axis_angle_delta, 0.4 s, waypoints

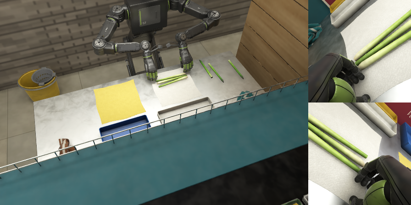R 470 -108 875, 0 1 -100, 100 1 0, 28, tips 15 26 124, 21 68 125, 4 69 125, -13 67 122, -28 69 110. L 472 119 875, 0 0 -100, -100 -1 0, 30, tips 14 -24 125, 20 -69 126, 4 -69 125, -13 -69 122, -28 -71 109. Base. Camera 1711 -509 2164, -61 20 -77, 33 94 -2

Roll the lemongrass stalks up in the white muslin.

right position: -0.1 0.0 -0.5; rotation: -0.33 0.94 0.06 0.3; gripper: 0.0; thumb: 0.2 2.4 -0.7; index: -0.1 -1.4 -0.3; middle: 0.0 -0.8 -0.2; ring: 0.0 -0.5 0.0; little: 0.0 -0.5 0.0
left position: -0.1 0.1 -0.3; rotation: 0.20 0.98 -0.04 0.3; gripper: 1.8; thumb: 0.1 -1.0 -0.2; index: 0.0 0.6 -0.2; middle: 0.0 0.3 -0.1; ring: 0.0 0.7 0.0; little: 0.0 0.8 0.0
base: 0.0 0.0 0.0
